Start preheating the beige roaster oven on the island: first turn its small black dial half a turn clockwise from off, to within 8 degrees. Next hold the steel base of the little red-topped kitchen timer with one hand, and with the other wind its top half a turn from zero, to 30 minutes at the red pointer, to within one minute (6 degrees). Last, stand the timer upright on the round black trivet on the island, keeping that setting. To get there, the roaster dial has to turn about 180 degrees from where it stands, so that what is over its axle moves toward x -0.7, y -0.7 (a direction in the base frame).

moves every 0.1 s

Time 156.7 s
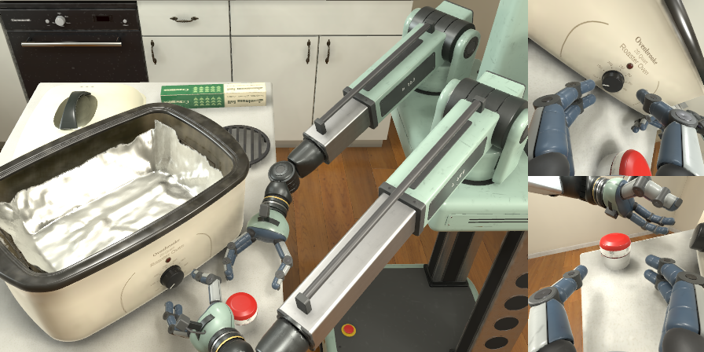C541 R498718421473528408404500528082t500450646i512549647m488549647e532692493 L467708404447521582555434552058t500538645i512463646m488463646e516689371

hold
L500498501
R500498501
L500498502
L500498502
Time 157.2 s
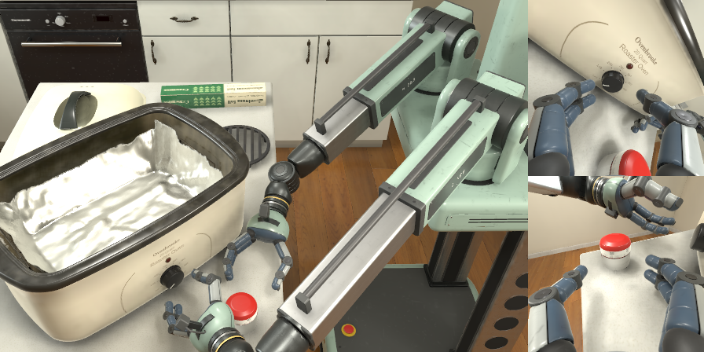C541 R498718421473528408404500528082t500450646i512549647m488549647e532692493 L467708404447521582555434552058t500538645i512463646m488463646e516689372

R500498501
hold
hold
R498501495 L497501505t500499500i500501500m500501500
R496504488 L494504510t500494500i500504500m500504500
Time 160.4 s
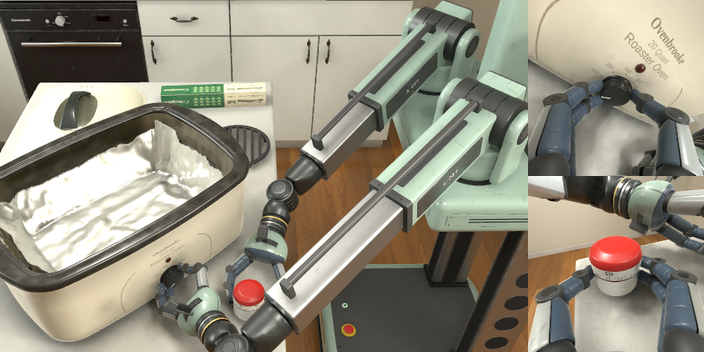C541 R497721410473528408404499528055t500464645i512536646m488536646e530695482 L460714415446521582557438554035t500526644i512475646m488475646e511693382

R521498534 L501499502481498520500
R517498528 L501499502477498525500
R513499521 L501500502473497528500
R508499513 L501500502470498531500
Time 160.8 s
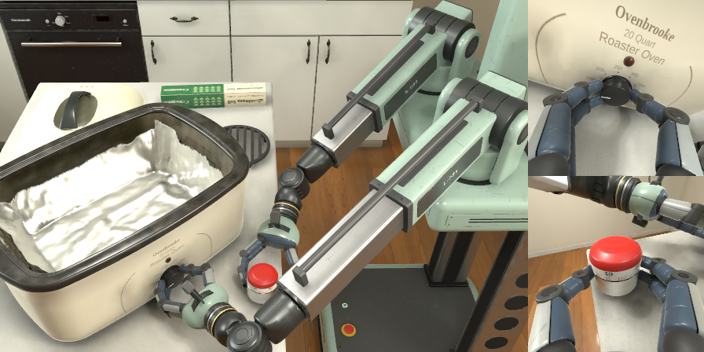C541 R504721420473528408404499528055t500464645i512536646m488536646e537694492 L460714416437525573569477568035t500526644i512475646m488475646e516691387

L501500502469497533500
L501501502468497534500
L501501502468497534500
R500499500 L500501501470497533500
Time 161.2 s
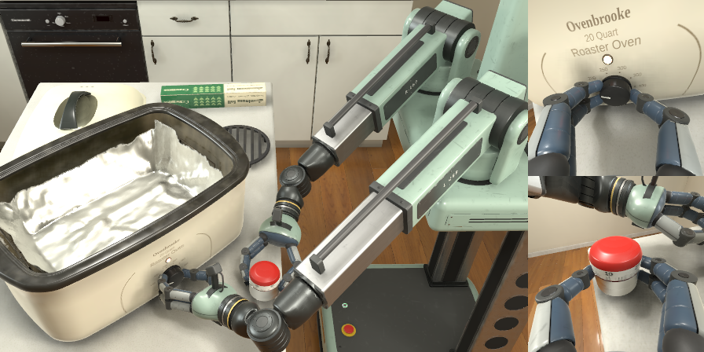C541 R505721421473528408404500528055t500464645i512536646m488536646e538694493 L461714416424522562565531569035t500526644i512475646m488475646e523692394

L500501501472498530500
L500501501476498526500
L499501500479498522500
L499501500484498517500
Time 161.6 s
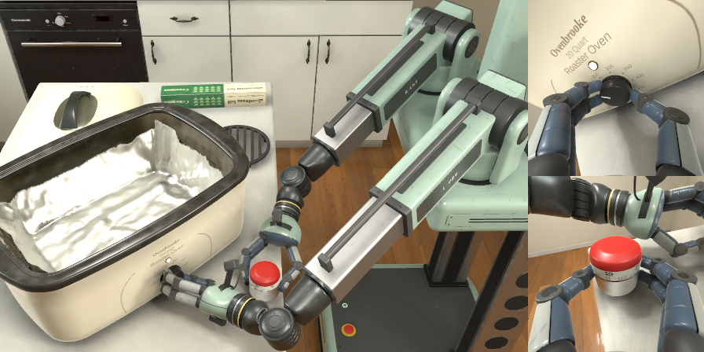C541 R505721421473528408404500528055t500464645i512536646m488536646e538694493 L461714416417514555549567556035t500526644i512474646m488475646e528696398

L499500500488499513500t500476491i500518494m500517495
L499500500493499508500t500492498i500506499m500506499
Lt500501500i500499500m500499500
Lt500503500i500497500m500497500
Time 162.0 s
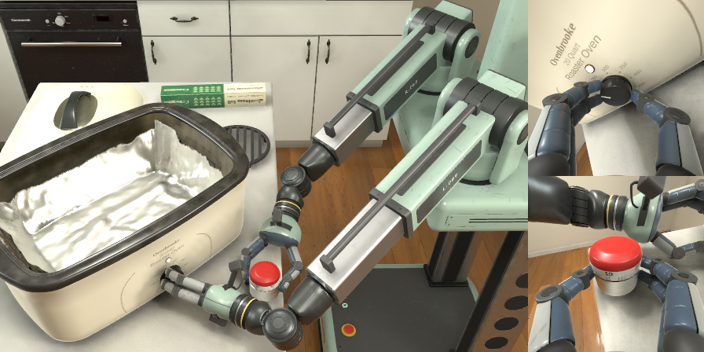C541 R505721421473528408404500528055t500464645i512536646m488536646e538694493 L461714416416511553541576551038t500528645i512473646m488474646e529698400

Lt500504500i500495500m500495500
Lt500508500i500492500m500491500
R500499501 Lt500509500i500492500m500493500
Lt500505500i500495500
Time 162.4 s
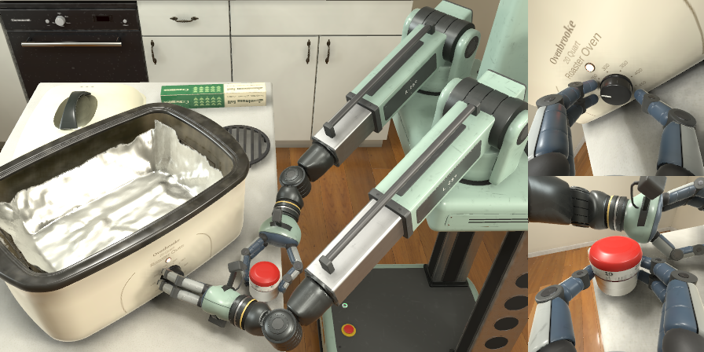C541 R505721421473528408404500528055t500464645i512536646m488536646e538694493 L460714416416511552541575551053t500536645i512466646m488466646e529698399

L500498501501500499500i500498500
L500498501505501495500t500499501
L500498500510501489500
L499498500516502482500
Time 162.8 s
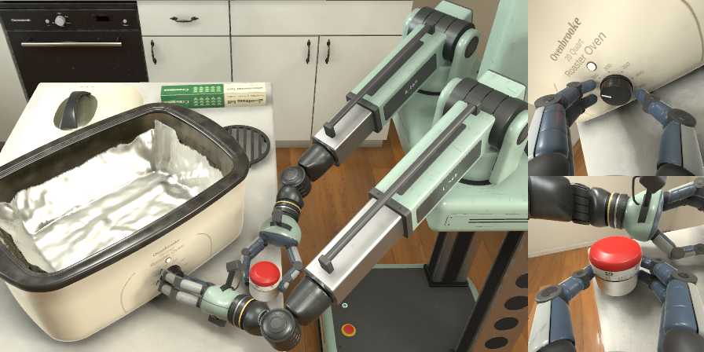C541 R505721421473528408404500528055t500464645i512536646m488536646e538694493 L460714416417513554547568556054t500536645i512465646m488465646e529697399

L499498500522502476500
L499497500527502470500
L499498500532503465500
L499497499535503462500
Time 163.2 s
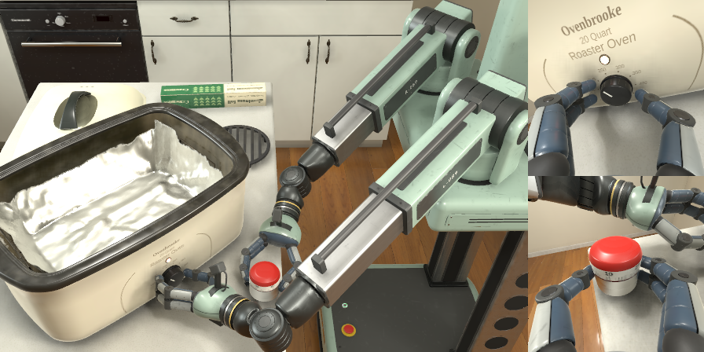C541 R505721421473528408404500528055t500464645i512536646m488536646e538694493 L460714416425523563567527570054t500536646i512465646m488465646e524693395

L498498499537503460500
L498498499536503461500
L498498499534503463500
L499499499530503467500
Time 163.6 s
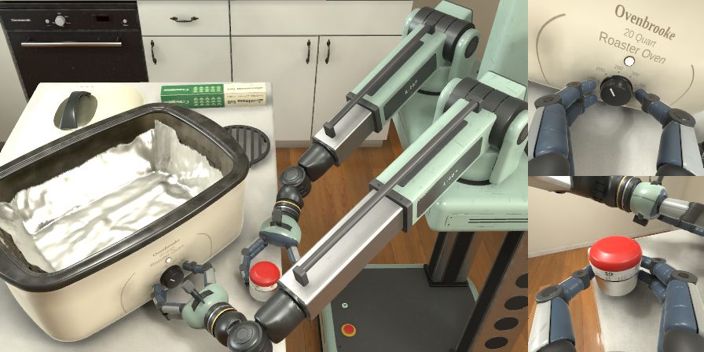C541 R505721421473528408404500528055t500464645i512536646m488536646e538694493 L460714416439525575567466566054t500536646i512465646m488465646e516691387

L499499499525503472500
L499499500519502479500
L499499500514501485500t500494500i500505501m500505501
L500499501509501491500t500498499i500501500m500500501
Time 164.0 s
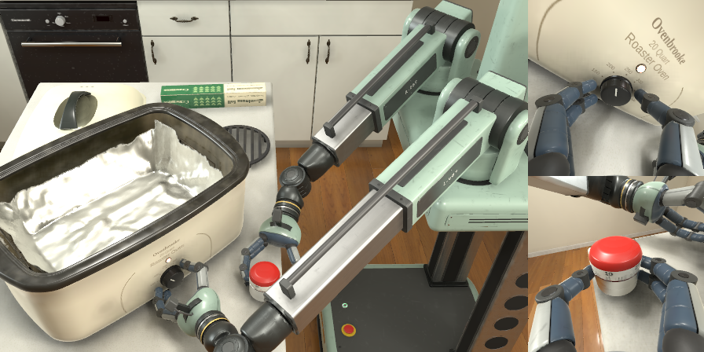C541 R505721421473528408404500528055t500464645i512536646m488536646e538694493 L460714415447521582556437553050t500534646i512466647m488467647e510693382

L500499501t500491498i500507499m500507499
Lt500495500i500505500m500505500
hold
Lt500502501i500504501m500504501
Li500505500m500505500
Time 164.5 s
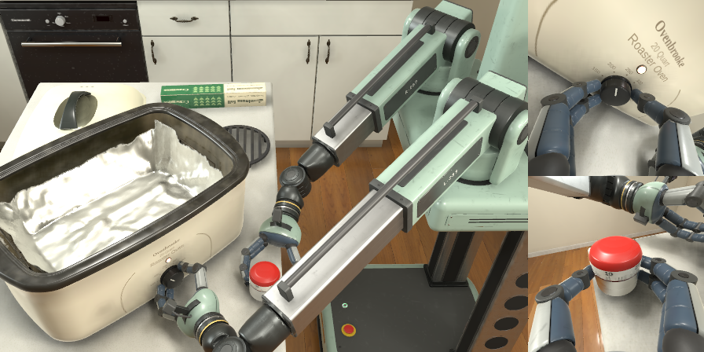C541 R505721421473528408404500528055t500464645i512536646m488536646e538694493 L460714415448520583555434551041t500530646i512472647m488473647e510694381

Lt500496499i500503499m500503499
Lt500483496i500511497m500511497
Lt500471489i500520493m500520493
L500499501499499501500t500468486i500524491m500524491
L500499501495499504500t500470487
L500499501491499509500t500470487i500524492m500525491
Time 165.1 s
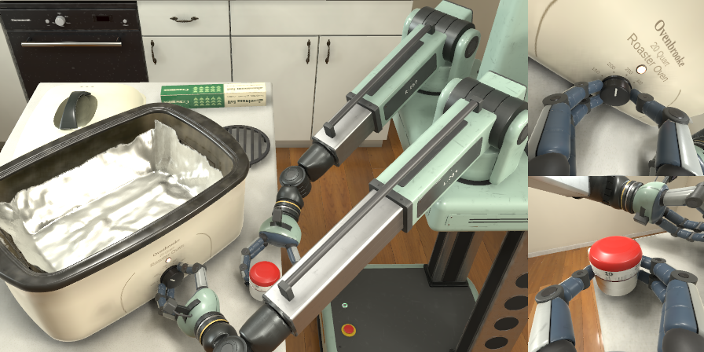C541 R505721421473528408404500528055t500464645i512536646m488536646e538694493 L460714415447521582556436552035t500526645i512474646m488475646e510694382

L500499501486499515500
L501499501482498519500
L501499502477498524500
L501500502473497528500m500523492
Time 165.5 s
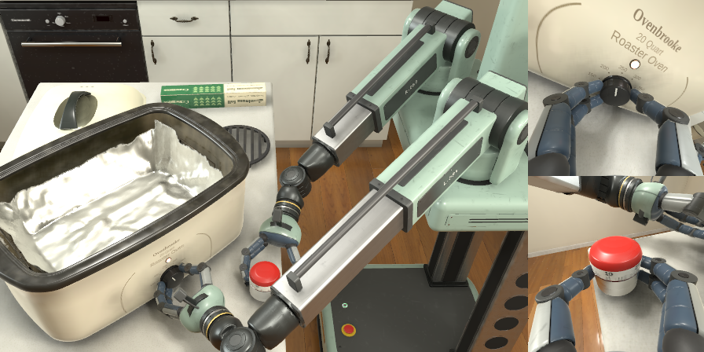C541 R505721421473528408404500528055t500464645i512536646m488536646e538694493 L460714416442524578564455562035t500526645i512475646m488475646e514692385

L501500502470497532500
L501500502469497534500t500471488i500523492
L501501502468497534500
L501501502468497534500
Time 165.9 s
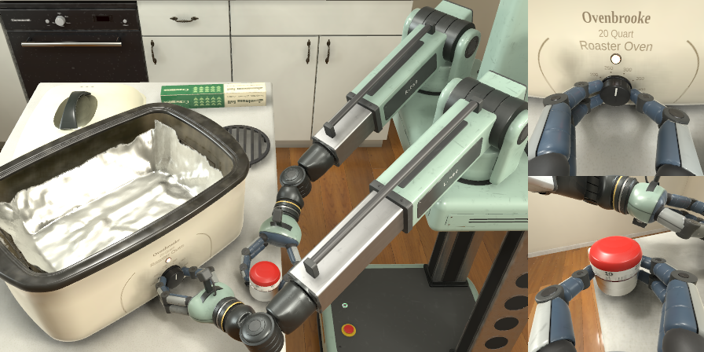C541 R505721421473528408404500528055t500464645i512536646m488536646e538694493 L460714416429524566569511571035t500526645i512475646m488475646e522691392

L500501501470497532500
L500501501472498530500
L500501501476498526500
L499501500479498522500
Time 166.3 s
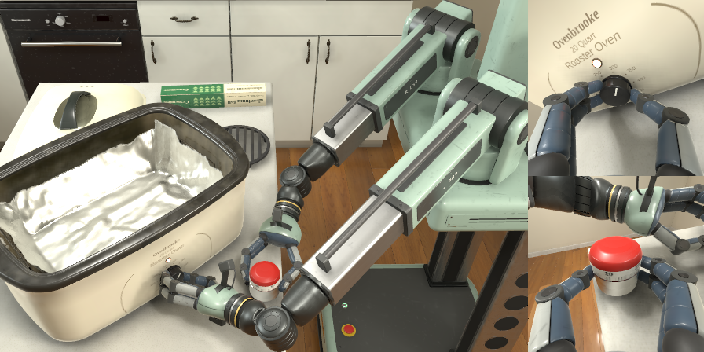C541 R505721421473528408404500528055t500464645i512536646m488536646e538694493 L461714416419517557555557561035t500526645i512475646m488475646e527695397

L499501500484498517500
L499500500488498513500
L499500500493499508500
hold
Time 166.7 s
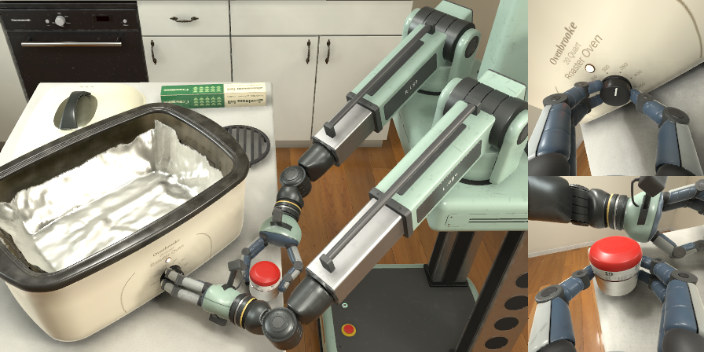C541 R505721421473528408404500528055t500464645i512536646m488536646e538694493 L461714416416512553543574552035t500526645i512475646m488475646e529698400

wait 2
Lt500478492i500517495m500517495
L499499499t500492498i500506499m500506499
Lt500501500i500499500m500499500
L501499498t500503500i500497500m500497500
L508496495t500504500i500495500m500495500
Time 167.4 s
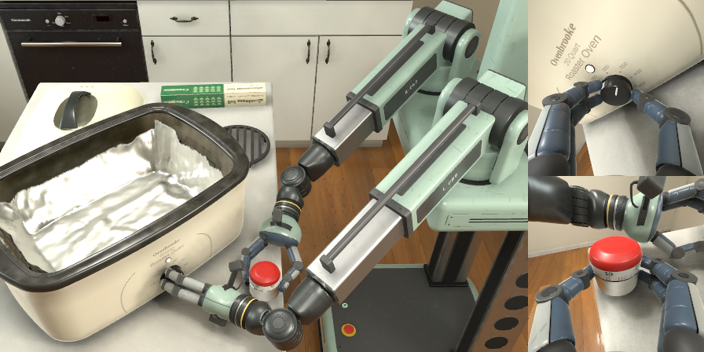C541 R505721421473528408404500528055t500464645i512536646m488536646e538694493 L461714416416511553541576550038t500529645i512473646m488474647e529698399

L515493491500500499500t500517500i500482500m500482500
L522487489500499494500t500520500i500481500m500481500
L524484490499498488500t500515500i500485500
L522480494498496479500t500506500
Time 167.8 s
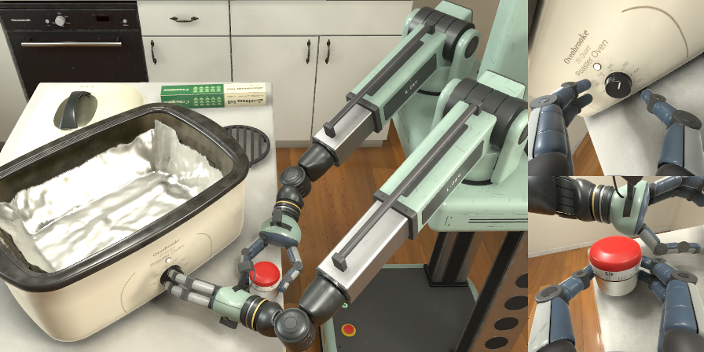C541 R505721421473528408404500528055t500464645i512536646m488536646e538694493 L467711412416516552545573551074t500547645i512456647m488456647e535693397

L518480498496494472500i500498500
L517479502495492467500
L518480505494490464500
L522481508494488464500
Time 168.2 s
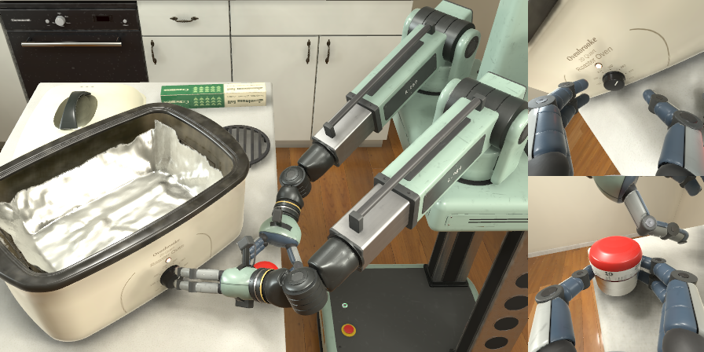C541 R505721421473528408404500528055t500464645i512536646m488536646e538694493 L473706412422543545562559552077t500548645i512454647m488454646e538672403

L525484510493486464500
L528487512492485464500
L531490513491485464500
L534492512491485464500
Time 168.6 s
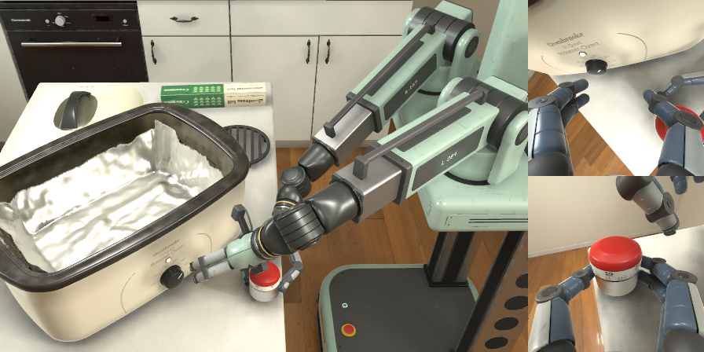C541 R505721421473528408404500528055t500464645i512536646m488536646e538694493 L483702415445579527574531560077t500548645i512454647m488454646e536653414

L536494511490486465500
L536497511490487465500
L535499511489488467500
L531505510490489471500
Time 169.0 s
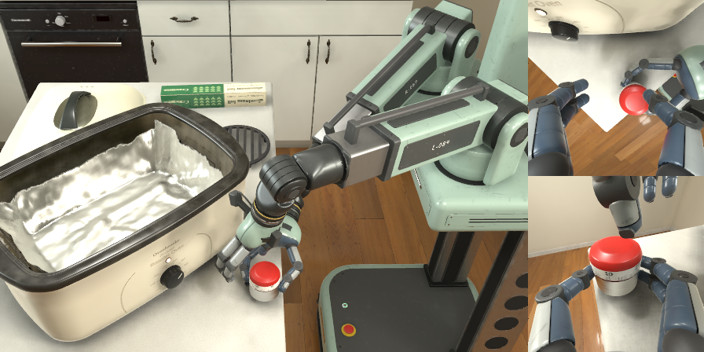C541 R505721421473528408404500528055t500464645i512536646m488536646e538694493 L495701418473596512572512568077t500548645i512454647m488454646e531644425

L526511509491490476500
L517520506494494484500
L509525504497497491500t500499500i500501500m500501500
L503525502t500493500i500505500m500505500
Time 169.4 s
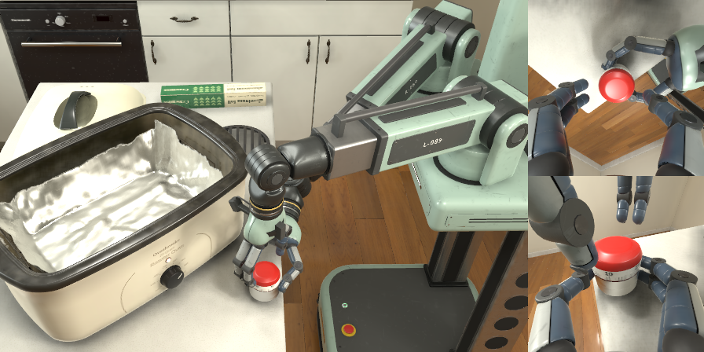C541 R505721421473528408404500528055t500464645i512536646m488536646e538694493 L504707420499600500566501575077t500547645i512454647m488454646e527647431

L500519501t500495500
L500512501t500488500i500512500m500512500
Lt500493500i500507500m500508500
L500502501t500489498i500508499m500508499
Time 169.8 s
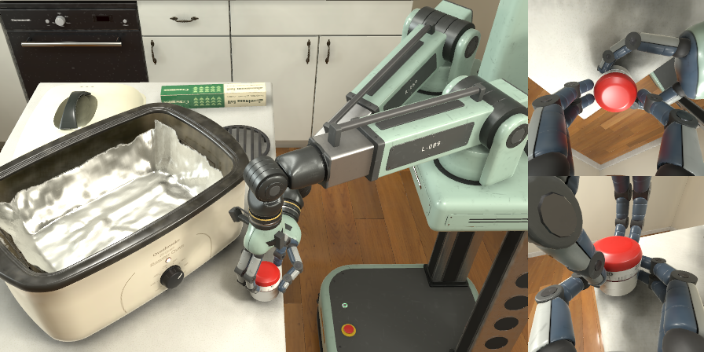C541 R505721421473528408404500528055t500464645i512536646m488536646e538694493 L504712420500600500566500575058t500538646i512463647m488463647e526651431

Lt500478495i500516497m500516497
Lt500467489i500525494m500525494
Lt500469490
Lt500467489i500527494m500527494
L500499501500502500500
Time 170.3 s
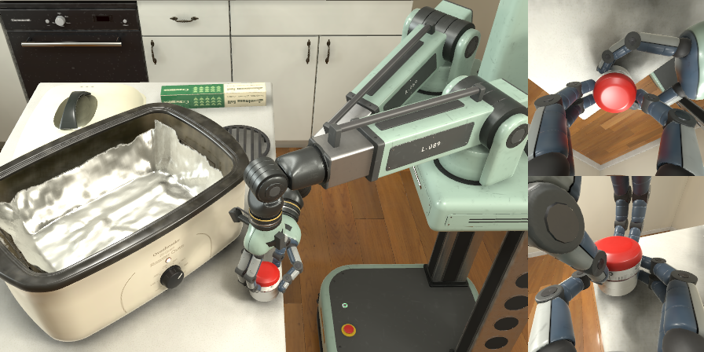C541 R504721421473528408404500528055t500464645i512536646m488536646e538694493 L504712420500600500566500575053t500535645i512465646m488465646e526652431

L500499501500511500500
L500499501500522500500
L500499501500536500500
L500499500500546500500
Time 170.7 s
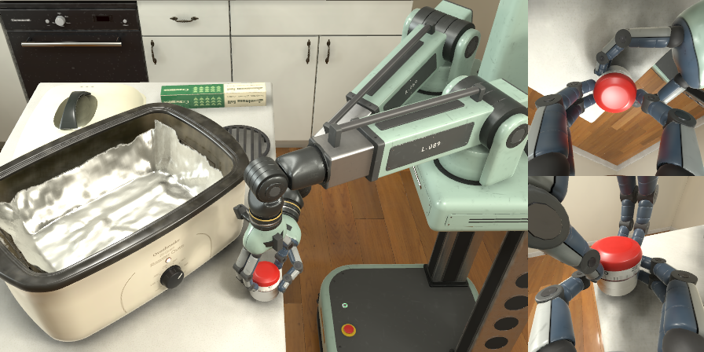C541 R504721421473528408404500528055t500464645i512536646m488536646e538694493 L504712420500600500581500559053t500535645i512465646m488465646e526652431

L500499500500555500500
L500499501500560500500
L499499501500564500500
L499499501500565500500
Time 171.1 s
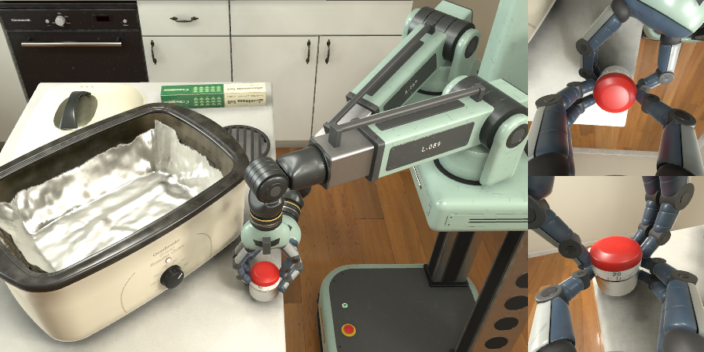C541 R504721421473528408404500528055t500464645i512536646m488536646e538694493 L504712420500600500600500496053t500535645i512465646m488465646e527652431

L499499501500566500500
L500499501500566500500
L500499501500566500500
L500499501500565500500
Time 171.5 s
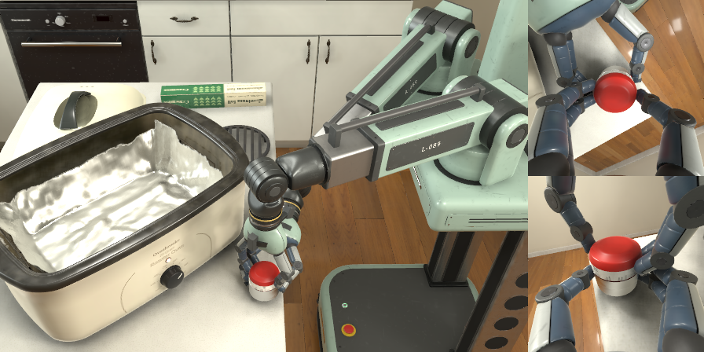C541 R504721421473528408404500528055t500464645i512536646m488536646e538694493 L504712420500600500575500434053t500535645i512465647m488465646e526652431

L500499501500565500500t500468490i500525494m500525494
L500499502500565500500
L500499502500564500500
L500499502500561500500
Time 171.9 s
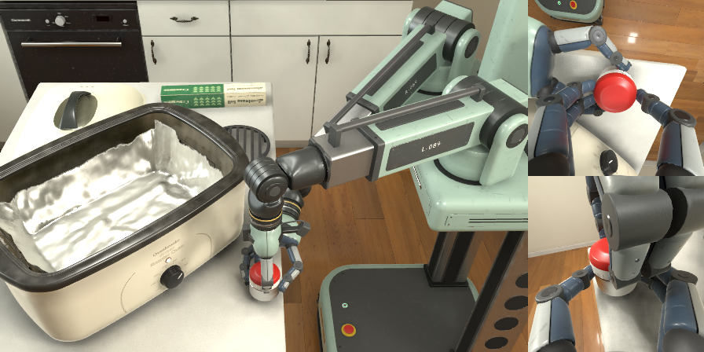C541 R505721421473528408404499528055t500464645i512536646m488536646e538694493 L504712420500600500508500400053t500535645i512465647m488465646e526652431

L500499502500555500500
L500499502500547500500
L500499502500536500500
L500499501501527500500
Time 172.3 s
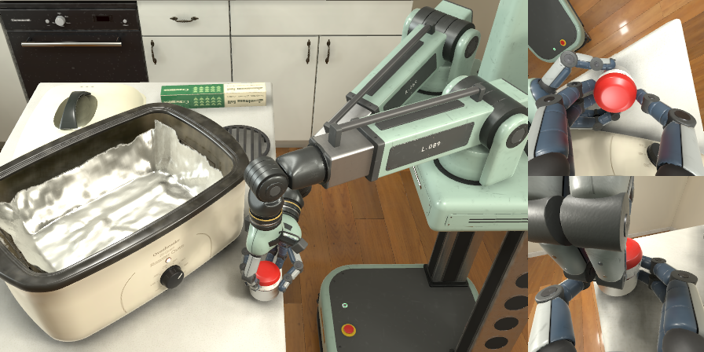C541 R505721421473528408404500528055t500464645i512536646m488536646e538694493 L504712420500600499443499418053t500535645i512465647m488465646e527652431

L500499501501516500500
hold
hold
hold
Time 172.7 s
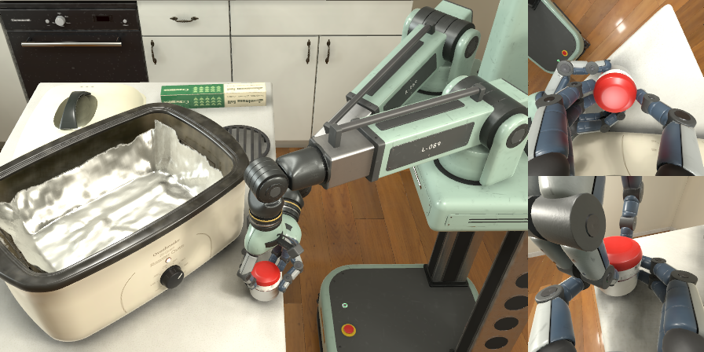C541 R505721421473528408404500528055t500464645i512536646m488536646e538694493 L504712420499600500432500426053t500535645i512465647m488465646e527652431

Lt500476494i500519496m500519496
L501498502t500492499i500507499m500507499
Lt500501500i500499500m500499500
L500496502t500503500i500497500m500497500
L500487501t500504500i500494500m500494500
L500475499t500509500i500489500m500489500
